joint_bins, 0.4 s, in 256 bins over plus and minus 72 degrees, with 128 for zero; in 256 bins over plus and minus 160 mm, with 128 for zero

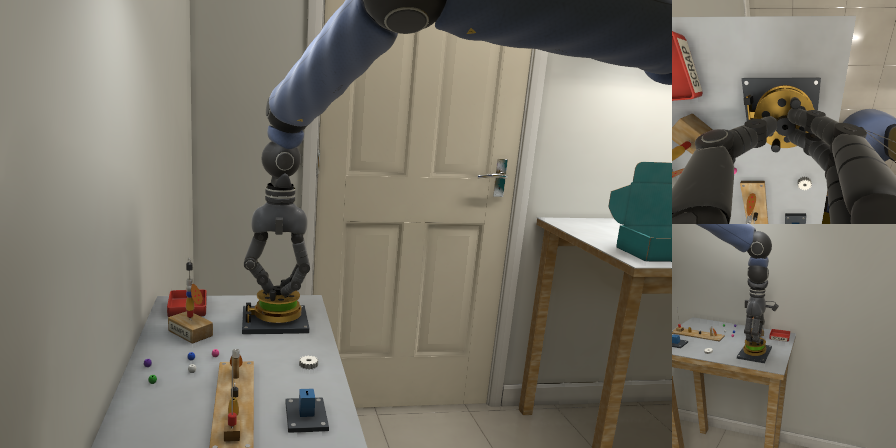R joints 98 8 116 88 63 9 13, 666 -734 82, 0 0 -100, -95 32 0, 13, tips 0 -20 176, 15 14 176, -15 17 177. Torso joints 814. Base. Camera 1007 335 505, -39 -89 -25, -92 39 5

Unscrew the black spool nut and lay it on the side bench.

121 126 120 126 137 122 62 0 128 127 129 128 128 128 128 129 128 129 128 128 128
